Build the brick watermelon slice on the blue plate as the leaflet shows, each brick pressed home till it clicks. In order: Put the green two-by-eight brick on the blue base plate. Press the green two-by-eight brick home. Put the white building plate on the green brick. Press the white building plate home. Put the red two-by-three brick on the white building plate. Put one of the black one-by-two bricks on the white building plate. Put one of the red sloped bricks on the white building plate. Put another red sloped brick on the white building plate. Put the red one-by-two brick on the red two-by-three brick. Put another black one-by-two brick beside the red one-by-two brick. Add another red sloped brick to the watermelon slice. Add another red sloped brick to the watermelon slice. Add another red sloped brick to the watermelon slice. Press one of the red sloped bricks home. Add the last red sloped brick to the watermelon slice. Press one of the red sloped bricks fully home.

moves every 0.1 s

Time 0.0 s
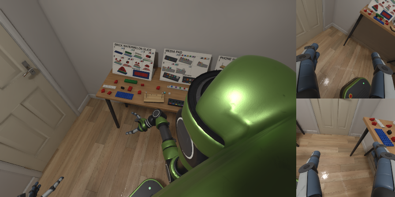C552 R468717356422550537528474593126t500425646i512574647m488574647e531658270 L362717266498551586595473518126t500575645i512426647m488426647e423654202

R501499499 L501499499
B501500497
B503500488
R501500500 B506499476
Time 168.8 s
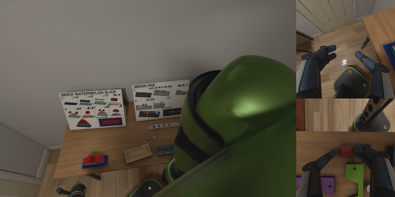C552 R591729320506592461403497478044t500469645i512530646m488530647e527658266 L400707249439579494521524595046t500532645i512469647m488469647e468648159

R499517500
R500514500
R500511500
R500506499
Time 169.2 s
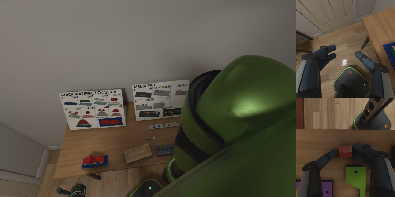C552 R591733320506592461403497478044t500469645i512530646m488530647e527658267 L400707249439579494521524595046t500532645i512469647m488469647e468648159

R500504499
hold
hold
hold
Rt500504500i500495500m500495500
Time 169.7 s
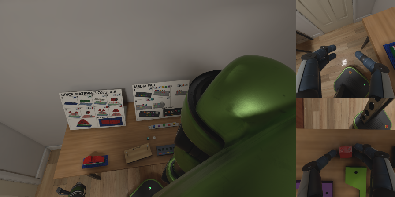C552 R591734320506592461403496478044t500469645i512530646m488530646e528658268 L400707249439579494521523595046t500532645i512469647m488469647e468648159

hold
Rt500504500
Rt500504500i500495500
Rt500504500i500495500m500495500
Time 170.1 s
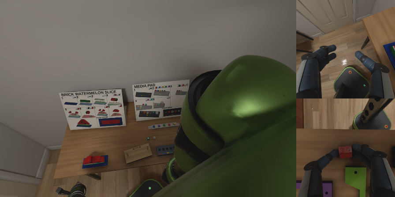C552 R591734320505592461403496478037t500473645i512525646m488529647e528658267 L400707249439579494521523595046t500532645i512469647m488469647e469648159

Rt500504500m500499500
Rt500504500i500495500
Rt500500501i500499500
Rt500507498i500493498m500492499
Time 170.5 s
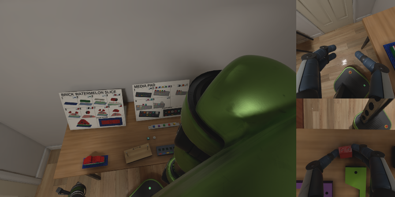C552 R591734320505592461403496478033t500476645i512522647m488530647e527658267 L400707249439579494521523595046t500532645i512469647m488469647e468648159

Rt500516494i500487495m500485496
Rt500521491i500483494m500480495
Ri500482493m500487496
Rt500517494i500481494m500489498
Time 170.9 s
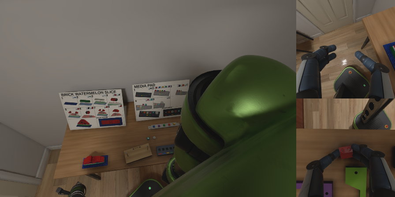C552 R591734320506592461403496478026t500480644i512522646m488524645e527658267 L400707249439579494521524595046t500532645i512469647m488469647e468648159

Rt500519493i500479493m500487497
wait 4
R500498500
R499495500501500500500
R497486501503502501500t500517494i500481494m500489498
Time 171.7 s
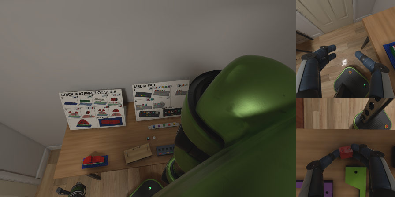C552 R591733320506592461403496478026t500479644i512521646m488523646e527658267 L400707249439579494521524595046t500532645i512469647m488469647e468648159

R494475501506504502500t500513496i500484495m500493499
R487466504508507503500
R477460507511510505500
R466460512513512507500t500514495m500492498
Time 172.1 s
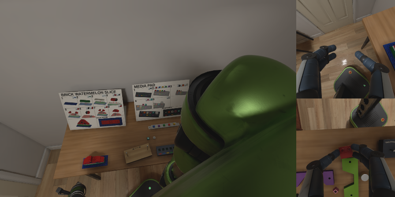C552 R586722322499596471401495485027t500479644i512521647m488523646e525658263 L400707249439579494521524595046t500532645i512469647m488469647e468648159

R458464515514515509500t500517494i500482493m500490497
R451470517513516511500t500519492i500480492m500488496
R447476518512517512500t500520492i500479492m500487496
R443480517511517513500m500488496
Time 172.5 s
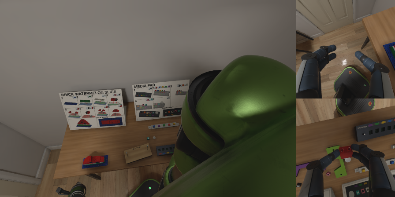C552 R570713328485598487401485502026t500479644i512521646m488523646e524657258 L400707249439579494521524595046t500532645i512469647m488469647e468648159

R440484516510518513500
R438487515508518513500
R435490513507519514500
R434491511506519514500
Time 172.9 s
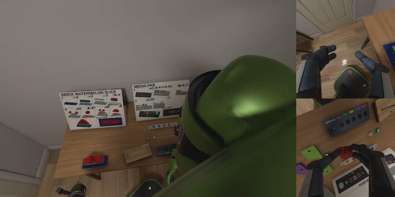C552 R549708334470595502407470520026t500479644i512521646m488523646e525657254 L400707249439579494521524595046t500532645i512469647m488469647e468648159

R432493509505519514500
R432494507503519514500
R431496504502519514500
R431496501500519513500
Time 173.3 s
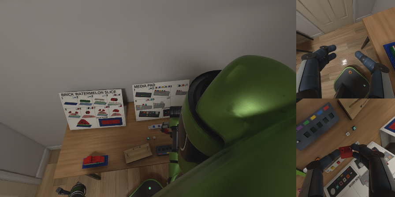C552 R526706336458590514418456537026t500479644i512521646m488523646e528656250 L400707249439579494521524595046t500532645i512469647m488469647e468648159

R430497499499518512500
R430497496497518511500
R430498493496518511500
R431499490494518510500
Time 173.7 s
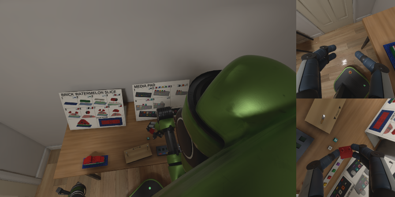C552 R502705336452585521433449554026t500479644i512521646m488523646e535656249 L400707249439579494521524595046t500532645i512469647m488469647e468648159

R431499488493518509500
R431499485492517508500
R432499483491517507500
R432500481490516507500
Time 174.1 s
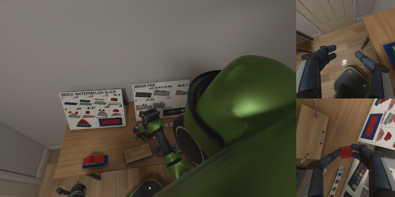C552 R480704331450583524450449570026t500479644i512521646m488523646e540656254 L400707249439579494521524595046t500532645i512469647m488469647e468648159

R433501478489516506500
R433501475488515505500
R434502473487514503500
R435502471486513502500
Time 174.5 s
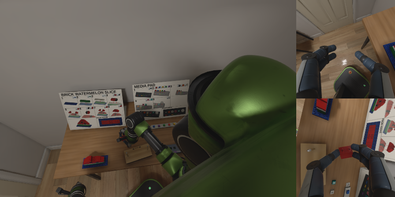C552 R458705323450584522465457584026t500479644i512521646m488523646e540658263 L400707249439579494521524595046t500532645i512469647m488469647e468648159

R437503469485513501500
R438504467485512501500
R439505465484511500500
R442507464484510499500
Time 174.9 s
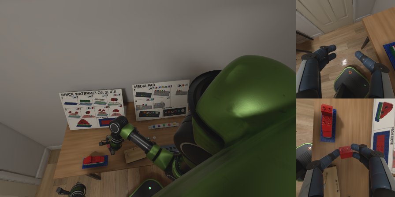C552 R437706312453587514477472593026t500479644i512521646m488523646e532658271 L400707249439579494521524595046t500532645i512469647m488469647e469648159

R447509465485509498500
R455511468486508497500
R462512472488507497500
R470513477489506496500
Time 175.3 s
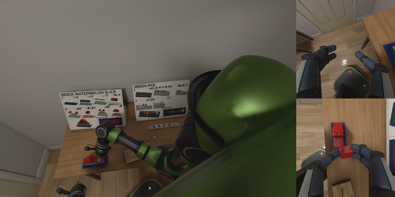C552 R423710302457590505486487598026t500479644i512521646m488523646e522658277 L400707249439579494521524595046t500532645i512469647m488469647e469648159

R478513483491504496500
R486511489492503497500
R493509494495502498500t500513496i500483494m500493499
R498506497497501499500m500494499
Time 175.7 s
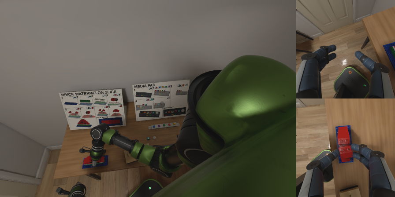C552 R418714298461592499489496599026t500479644i512521646m488523646e516657279 L400708249439579494521523595046t500532645i512469647m488469647e469648159

hold
Rm500493498
hold
hold
R498499499501505499500
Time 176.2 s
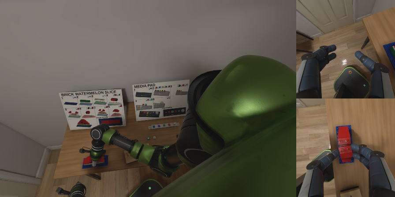C552 R418714298461592499489497599027t500479645i512521646m488523646e516657280 L400707249439579494521523595046t500532645i512469647m488469647e469648159

R496500497502509499500
R496500497
R498501498501505499500
R500501499
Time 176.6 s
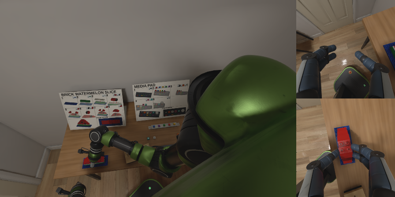C552 R416715298462593503497495600027t500479645i512521646m488523646e516657279 L400707249439579494521523595046t500532645i512469647m488469647e469648159

R501502500
R501502500
R501502500
R500504500
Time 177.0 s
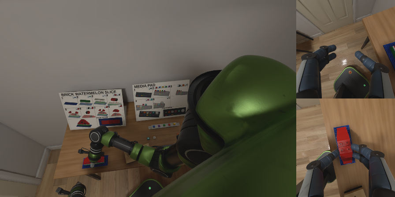C552 R416715298462593503497495600027t500479645i512521646m488523646e516657279 L400707249439579494521523595046t500532645i512469647m488469647e469648159

R500507499
R500509499
R500511499t500515495i500482493m500492498
R500511500t500517493i500480492m500490497
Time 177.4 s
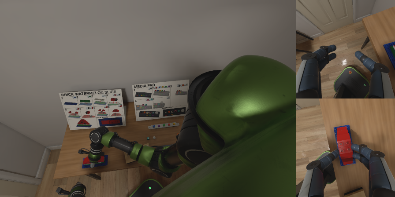C552 R415717298462592504497495600026t500479644i512521646m488523646e515657279 L400707249439579494521523595046t500532645i512469647m488469647e468648159

Rt500519493i500478492m500488497
Ri500478492
hold
Rt500519492i500482494m500486495
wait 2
R500503500t500510497i500491498m500493498
R501500500t500500501i500499500m500500501
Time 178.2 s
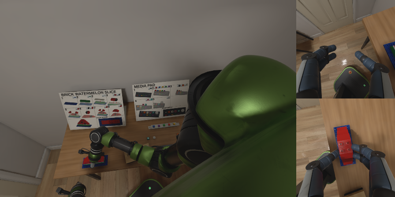C552 R415717298462592504497495600026t500479643i512522646m488524645e515657280 L400707249439579494521523595046t500532645i512469647m488469647e468648159

R501499500t500498500i500501500m500501500
Rt500497500i500502500m500502500
Rt500497500i500503500m500503500
R501499500t500497500i500503500m500504500
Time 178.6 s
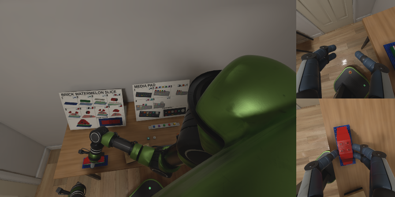C552 R416717298462593503497495600033t500476644i512524646m488526646e516657279 L400707249439579494521524595046t500532645i512469647m488469647e469648159

R501495499m500502500
R501491499t500497501i500503500
R501486499t500497501i500503500m500501500
R501483500t500497501
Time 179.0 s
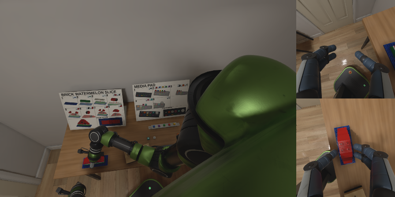C552 R416714298462593504497495600038t500472645i512528646m488528646e516657279 L400707249439579494521523595046t500532645i512469647m488469647e469648159

R501482500t500497501m500501501
R501484500
R501489499i500501500
hold
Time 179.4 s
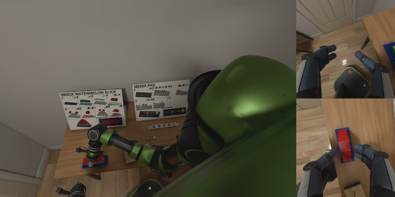C552 R416709298462593504497495600042t500470645i512529646m488529647e516657279 L400707249439579494521523595046t500532645i512469647m488469647e469648159

hold
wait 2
Rt500505500i500496500m500495500
R500499500
R500499500500499498500t500505500i500496500m500495500
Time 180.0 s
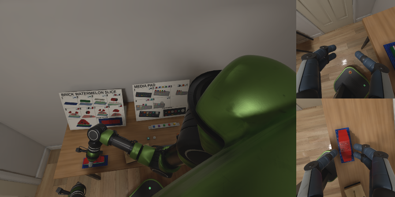C552 R416709298462593504497495600036t500473645i512527646m488526647e516657279 L400707249439579494521523595046t500532645i512469647m488469647e469648159

R500498500500499497500t500505500i500496500m500495500
R499498500501499495500t500505500i500496500m500495500
R498498499501499493500t500505500i500496500m500495500
R497499499502499491500t500505500i500496500m500495500
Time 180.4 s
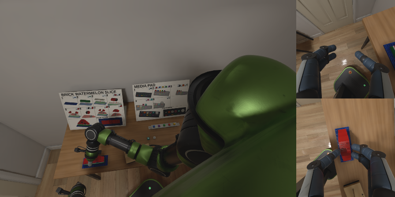C552 R415709298467594504496495600026t500479645i512522646m488520647e513656280 L400707249439579494521523595046t500532645i512469647m488469647e469648159

R496499499502498489500t500505500i500496500m500495500
R495499499502498488500t500505500i500496500m500495500
R494499499502498487500t500505500i500496500m500495500
R495500499502498487500t500505500i500496500m500495500
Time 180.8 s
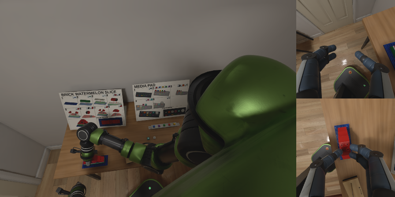C552 R414709298480598505493493600015t500485645i512518646m488515647e505654282 L400707249439579494521523595046t500532645i512469647m488469647e469648159

R495501499502498487500t500505500i500496500m500495500
R496501499501498489500t500505500i500496500m500494500
R497501499501498490500t500505500i500496500m500494500
R498501499501498493500t500505500i500496500m500494500
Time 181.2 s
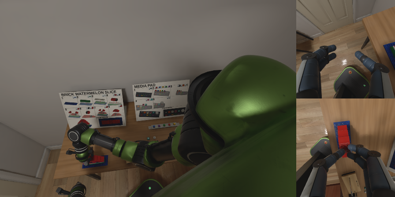C552 R413709297493600506490493599004t500490645i512514646m488509647e497651284 L400707249439579494521523595046t500532645i512469647m488469647e469648159

R499501500501499494500t500504500i500496500m500495500
R500500500t500503500i500496500
R501500500500500498500i500496500
R501501500i500496500
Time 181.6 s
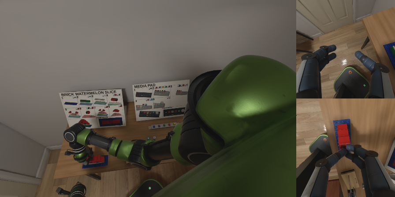C552 R412710297498600507489493599000t500494646i512509646m488505647e493650285 L400707249439579494521523595046t500532645i512469647m488469647e469648159

R501504500i500496500
R501508500t500503499i500499500m500498499
R501511500t500508496i500496498m500493497
R501512500t500513493i500492496m500489495
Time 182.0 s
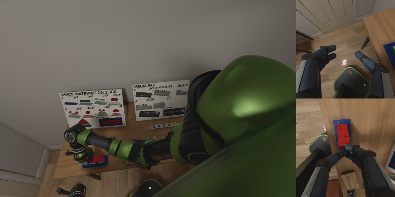C552 R412711298498600507489493599000t500496645i512506646m488504646e493650285 L400707249439579494521523595046t500532645i512469647m488469647e469648159

R502514499t500516491i500489494m500487493 L501500500
R502516499t500510495i500494497m500492497
R503518499t500503499i500500501m500499500
Rt500503499m500499500
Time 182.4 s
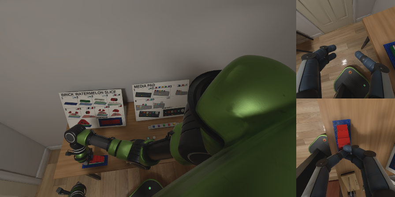C552 R411713298498600507489492599000t500498643i512503643m488501644e491649286 L400708249439579494521523595046t500532645i512469647m488469647e468648160

Rt500511495i500495499m500493498
Rt500517490i500489496m500487495
R503515500
R503509500m500487495
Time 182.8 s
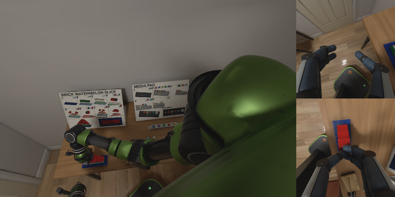C552 R411713298498600507489492599000t500500642i512502643m488499643e491649286 L400708249439579494521523595046t500532645i512469647m488469647e468648160

R503502500t500514493i500492497m500489496
R503497500t500510496i500496499m500492498
R503493500t500506498i500498500m500495499
Rt500503499i500501501m500498500
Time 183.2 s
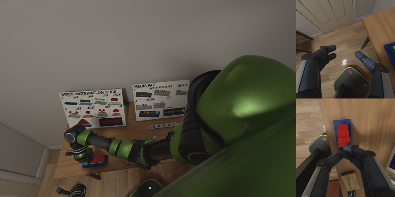C552 R412712298498600507489493599000t500498644i512503644m488500645e493650285 L400708249439579494521523595046t500532645i512469647m488469647e469648159

R502495499t500501500i500501501m500500499
Rt500502499
R501498499m500498499
Rt500504498i500498499m500497499
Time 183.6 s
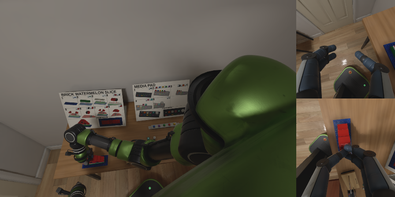C552 R412711297498600507489493599000t500498644i512505645m488502645e493650285 L400707249439579494521523595046t500532645i512469647m488469647e469648159

Rt500505497i500497498m500496498
Rt500506497m500495498
Rt500504498i500498499m500496498
Rt500499500i500502501m500501500
R502499500
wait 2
R501500500t500499499m500501500
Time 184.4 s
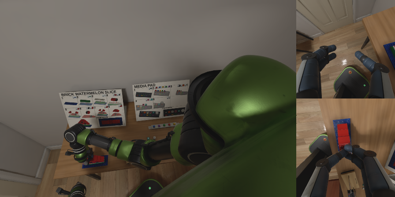C552 R412711298498600507489493599000t500497644i512505645m488502645e493650285 L400708249439579494521523595046t500532645i512469647m488469647e469648159

Rt500499500
Rt500499500
Rt500495501i500504501m500505502
Rt500480503i500517502m500519503
R501499500t500467503i500526502m500532503
Rt500466501i500529501m500534501
